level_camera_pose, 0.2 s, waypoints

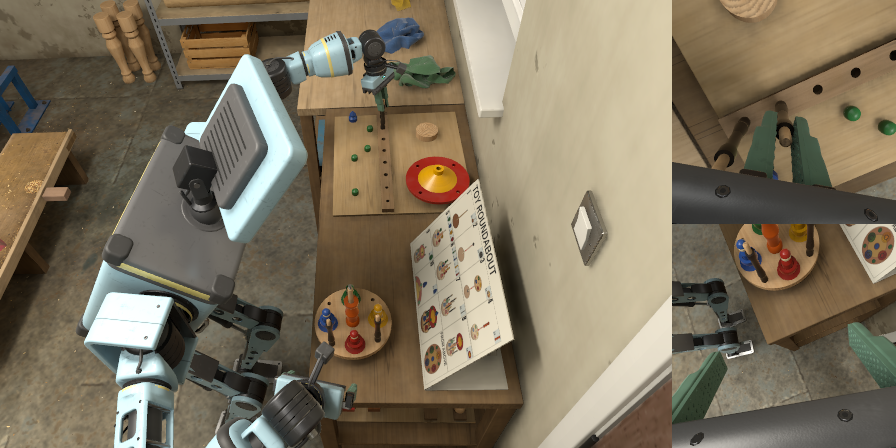R -87 935 362, 12 84 53, 97 1 -23, 110. L 83 1070 1329, 16 98 -13, -61 -1 -79, 14. Base. Camera 1190, -5 78 62, 100 6 0
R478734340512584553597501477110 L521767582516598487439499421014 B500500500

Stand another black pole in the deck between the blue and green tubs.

L521765582516598487439499421000
